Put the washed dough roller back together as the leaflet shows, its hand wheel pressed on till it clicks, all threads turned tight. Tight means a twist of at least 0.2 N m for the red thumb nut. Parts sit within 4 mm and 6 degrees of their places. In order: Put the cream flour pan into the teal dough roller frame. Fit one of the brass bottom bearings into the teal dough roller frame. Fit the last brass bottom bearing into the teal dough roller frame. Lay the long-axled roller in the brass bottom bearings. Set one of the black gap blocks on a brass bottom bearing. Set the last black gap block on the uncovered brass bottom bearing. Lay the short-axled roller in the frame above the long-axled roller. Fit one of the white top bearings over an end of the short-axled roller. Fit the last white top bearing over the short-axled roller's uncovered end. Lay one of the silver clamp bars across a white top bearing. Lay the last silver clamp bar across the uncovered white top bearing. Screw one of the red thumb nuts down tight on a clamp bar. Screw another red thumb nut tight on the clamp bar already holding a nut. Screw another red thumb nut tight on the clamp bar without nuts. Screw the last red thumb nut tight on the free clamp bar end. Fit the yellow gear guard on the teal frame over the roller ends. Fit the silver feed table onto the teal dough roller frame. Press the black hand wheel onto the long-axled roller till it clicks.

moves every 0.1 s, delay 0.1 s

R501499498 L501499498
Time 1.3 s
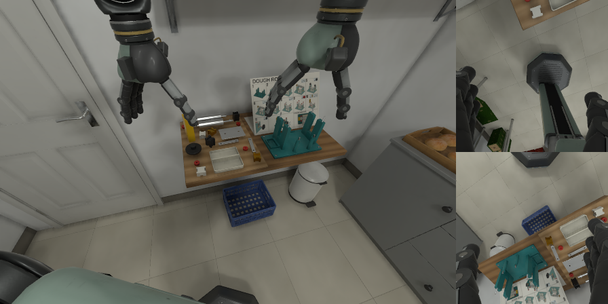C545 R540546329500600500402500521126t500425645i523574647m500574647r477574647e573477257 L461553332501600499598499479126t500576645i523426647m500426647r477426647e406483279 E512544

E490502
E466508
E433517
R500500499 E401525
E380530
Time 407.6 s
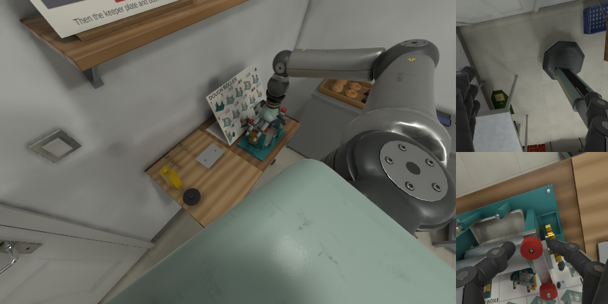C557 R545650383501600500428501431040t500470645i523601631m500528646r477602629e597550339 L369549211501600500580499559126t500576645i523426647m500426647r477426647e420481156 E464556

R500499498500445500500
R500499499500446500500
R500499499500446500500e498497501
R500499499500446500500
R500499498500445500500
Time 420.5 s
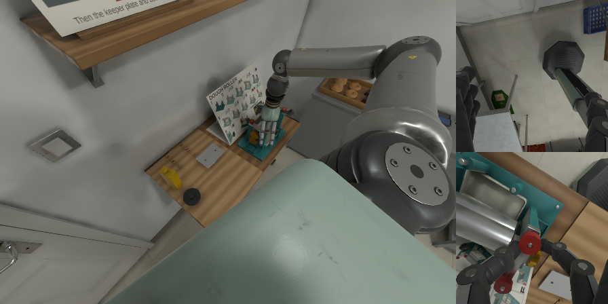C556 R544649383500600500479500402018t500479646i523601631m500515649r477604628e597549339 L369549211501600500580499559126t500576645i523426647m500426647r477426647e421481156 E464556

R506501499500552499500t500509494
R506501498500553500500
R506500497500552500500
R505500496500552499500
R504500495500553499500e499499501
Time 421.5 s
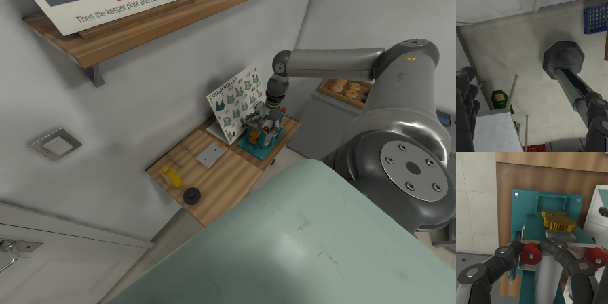C556 R544649382500600499418501557019t500480647i523601630m500517650r477604628e598550340 L369549211501600500580499559126t500576645i523426647m500426647r477426647e421481158 E464556

R510500507501554499500t500506497
R513501506501555499500t500503494
R511502503501554498500t500498493
R512501500500553498500t500494493e501498500
R512501497500549499500t500496493
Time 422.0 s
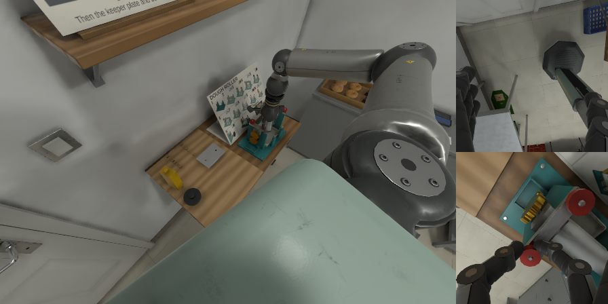C557 R543649383500600501504499600012t500481644i523601630m500510648r477604628e598552338 L369549211501600500580499559126t500576645i523426647m500426647r477426647e422481156 E464556

R511501495499531499500t500498496
R508501494499511499500t500501501
R505501494t500503504
hold
Rt500503501i500502498m500491497
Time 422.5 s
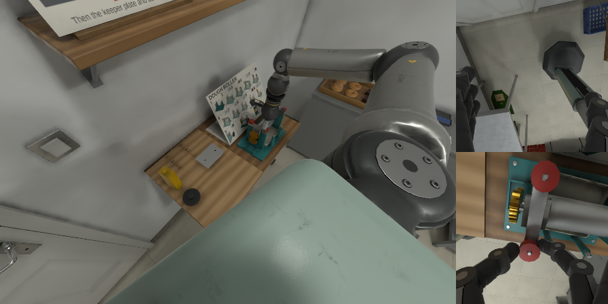C557 R544649383500600501540499591020t500476642i523601630m500514649r477604628e598551338 L369548211501600500580499559126t500576645i523426647m500426647r477426647e421481156 E464556

R504501495499499499500t500500499i500501499m500496499
R505501495499497499500t500499497i500501500m500499499
R504501495499494499500t500498498
R503500496499488499500i500501499m500499499
R501499497500472500500t500498499i500499501
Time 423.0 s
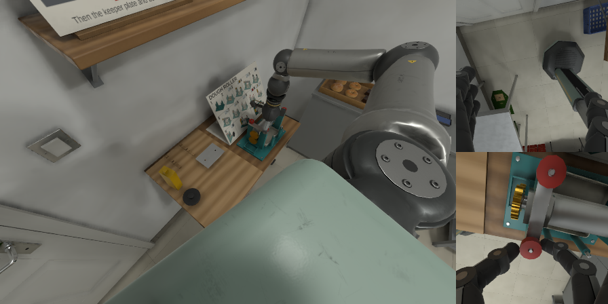C557 R545649383501600501535499594024t500476641i523601630m500518649r477604628e597551338 L369548211501600500580499559126t500576645i523426647m500426647r477426647e421481156 E464556

R500499498500456500500t500496500i500498502m500500499
R500499498499449500500t500491502i500501500m500504498
R499499499499448500500t500489503m500507497r500499501
R499499499500449500500t500491503m500509496e498497502
R498499498500449500500m500508496
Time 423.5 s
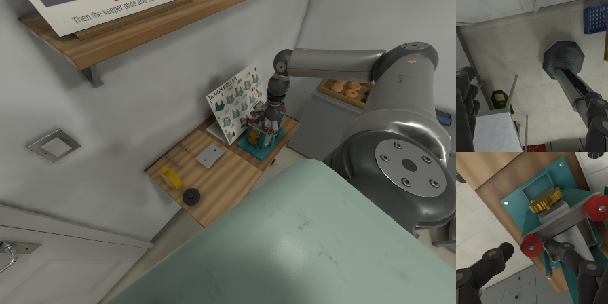C557 R545650383501600500452500588040t500467643i523602630m500525648r477604628e597552338 L369548211501600499580499559126t500576645i523426647m500426647r477426647e421481156 E464556

R496498496500449500500t500498501m500505497
R493497494499446501500t500500501
R490496490498446501500t500501501m500503500e497496502 Le499501501
R490496487499446500500t500502500m500503501
R497497496500447500500t500503500m500500502
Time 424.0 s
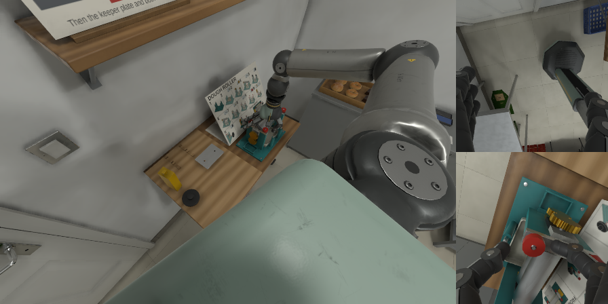C557 R544649382501600500400501501049t500465645i523601630m500531645r477603629e597550338 L368549210501600500580499559126t500576645i523426647m500426647r477426647e420481155 E464556

R502500500500448500500t500503500m500497502
R504502502500449500500t500503500
R503501502499449500500t500503500m500497501
R501500500499449500500t500504500e498497501
R499499498500448500500
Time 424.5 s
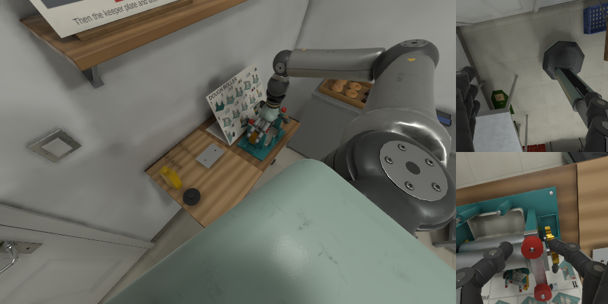C557 R545650382501600500444500417042t500468645i523601630m500528647r477603629e596550338 L369549211501600499581500559126t500576645i523426647m500426647r477426647e420481155 E464556

R499498498501449500500
R499498497500449500500
R500498498500449500500e497496502 Le499501501
R500499499500449500500
R500499500500449500500
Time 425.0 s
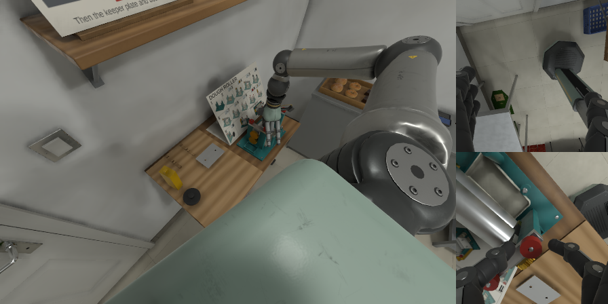C556 R545649383501600500536500407039t500470645i523601630m500527647r477603629e597548339 L369548211501600500581499559126t500576645i523426647m500426647r477426647e420481156 E464556

R501500499500448500500
R500499499500449500500
R500499498500448500500e497496501
R500499498500449500500
R500499498500449500500
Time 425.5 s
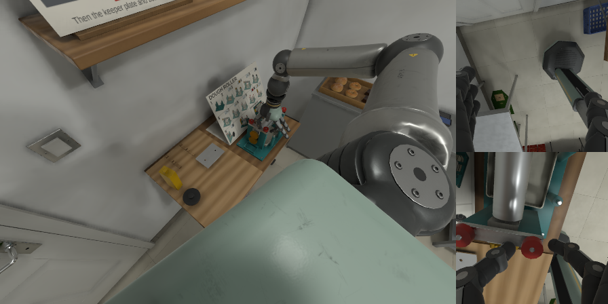C557 R545649383501600500598499479039t500471645i523601630m500527647r477603629e596548339 L369548211501600500580499559126t500576645i523426647m500426647r477426647e420481156 E464556

R500500499500449500500
R500500499500449500500
R500499499500449500500e498496501
R500499499500453500500
R500498499500470500500
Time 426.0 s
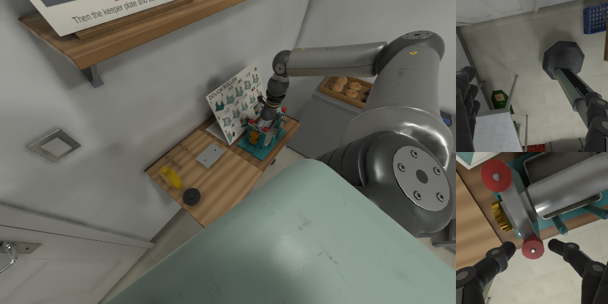C557 R545649383501600500579499561039t500471645i523601630m500527647r477603629e596547339 L369548211501600500580499559126t500576645i523426647m500426647r477426647e420481156 E464556

hold
R501499499
hold
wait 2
Rt500510500i500502498m500489501r500501499
hold
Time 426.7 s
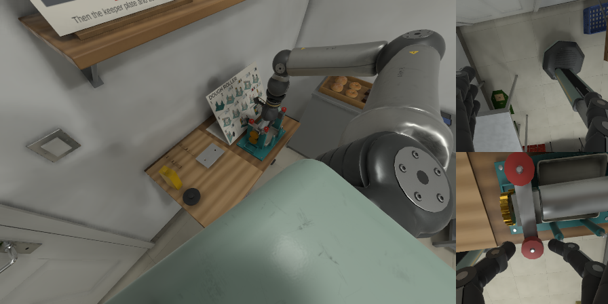C557 R545649383501600500567499574039t500471645i523601630m500527647r477603629e596546339 L369548211501600500580499559126t500576645i523426647m500426647r477426647e420481156 E464556

Rm500488500
Ri500503497m500487498
Rt500503500m500486498
Rt500504500m500485497
Rt500506499
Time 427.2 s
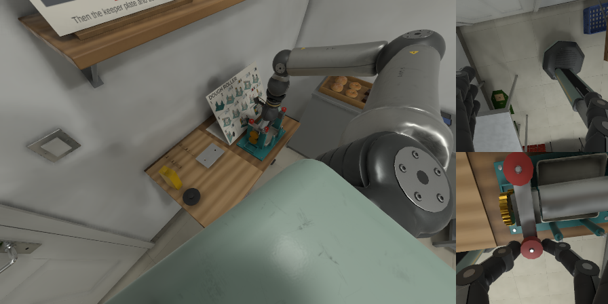C557 R545649383501600500568499574022t500478645i523601630m500518649r477604628e596546339 L369548211501600500580499559126t500576645i523426647m500426647r477426647e420481156 E464556

Rt500509498
Rt500511497
Rt500512496
hold
hold
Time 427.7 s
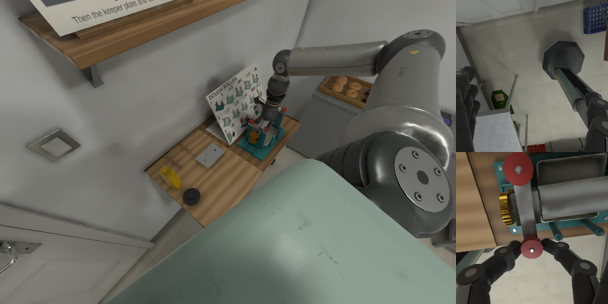C557 R545649383501600500568499574021t500480645i523602630m500519650r477604628e596546339 L369548211501600500580499559126t500576645i523426647m500426647r477426647e420481156 E464556

R500500498500522500500
R500500499500544500500
R500500499500551500500
R500500499500552500500e499500501
R500500499501552500500
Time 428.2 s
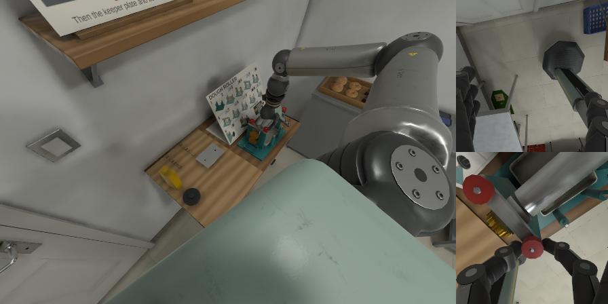C557 R545649383501600500599499511021t500480645i523602630m500519650r477604628e596547339 L369548211501600500580499559126t500576645i523426647m500426647r477426647e420481156 E464556

R500500499501552500500
R501500500501552501500t500500499
R502500503501553501500
R504500506501554500500e498499500
R506500510501554499500t500502499
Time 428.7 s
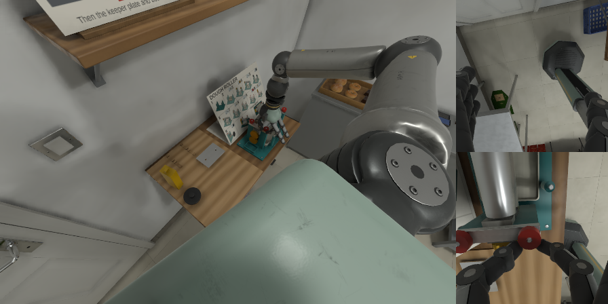C556 R543650381500600499565499424010t500480645i523602630m500508647r477604628e597549341 L369549212501600500580499559126t500576645i523426647m500426647r477426647e421481158 E464556

R510500511502554499500m500495498
R508501506501553499500
R507500503501553499500t500502500
R506501501501553499500t500504500
R507501500501553499500t500506500e500500500 Le499501501
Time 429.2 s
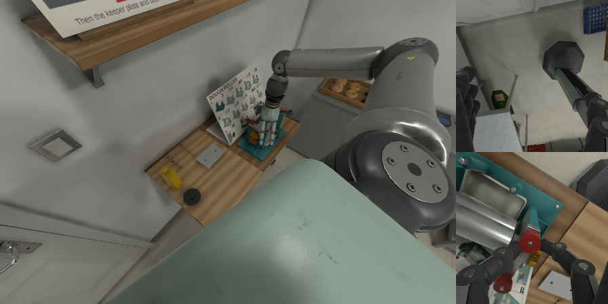C556 R544650383500600500480500402019t500479645i523602630m500515649r477604628e597550339 L369549211501600500581499559126t500576645i523426647m500426647r477426647e420481156 E464556

R507501499500553499500t500508499e500499500
R507501498500553500500t500509498e500502499
R507501497500552500500e502502499
R506501495499552500500e500502500
R505501494499553499500e499501501
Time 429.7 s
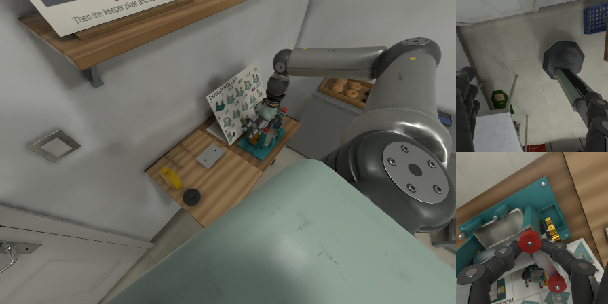C557 R544649383500600501404500472019t500479646i523602630m500516649r477604628e597550338 L369548211501600499580499559126t500576645i523426647m500426647r477426647e421481155 E464556

R503501495500552499500e498501502
R502501497500553499500t500502498i500502498e499500502
R502501501501553500500t500502497
R503501504501553500500t500502496
R506501506501554499500t500503496
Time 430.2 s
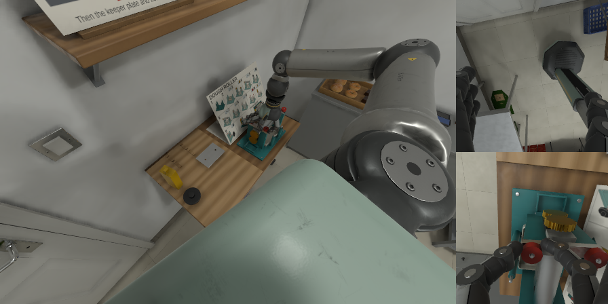C556 R544649382500600500418500557020t500480645i523602630m500517650r477604628e598550340 L369549211501600500580499559126t500576645i523426647m500426647r477426647e421481158 E464556

R509501507501554499500t500501499
R513501507501554499500t500499502
R511501502500553499500t500499504
R511501499500553498500t500501505
R510502497500550498500t500504504e500499500
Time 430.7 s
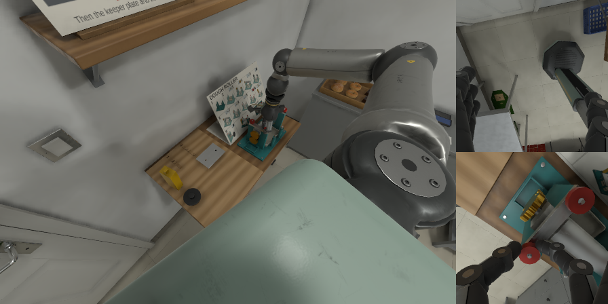C557 R543649383500600501513499599017t500478646i523602630m500512648r477604628e598552338 L369548211501600499580499559126t500576645i523426647m500426647r477426647e421481155 E464556

R509502495500531499500t500507502
Rt500510498
Rt500511494
R506502495499500499500
Rt500501497m500491497
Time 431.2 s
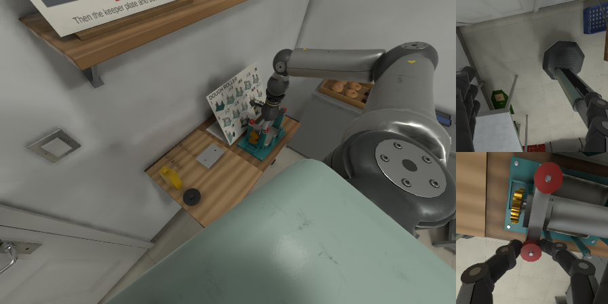C557 R544649383500600501540499592018t500480647i523602630m500515649r477604628e598551338 L369549211501600500580499559126t500576645i523426647m500426647r477426647e421481155 E464556

R506501496499499499500t500500501i500501499m500496499
R506501496499497499500t500500502i500501500m500499500
R505500495499494499500t500500502m500501500
R504500496499488499500t500500501
R502500497499470500500t500499500i500499501m500499499
